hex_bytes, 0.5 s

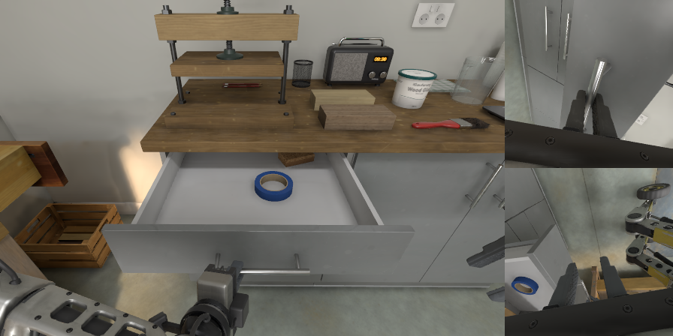R 313 303 183, -27 95 17, -1 17 -99, 33. L -30 436 274, 24 42 87, 0 -90 44, 12. Base. Head 0 35. Camera 474, 0 57 82, 100 0 0

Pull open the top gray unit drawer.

800800800800800800B2B7BA7716E6800800800FFF800800800800800
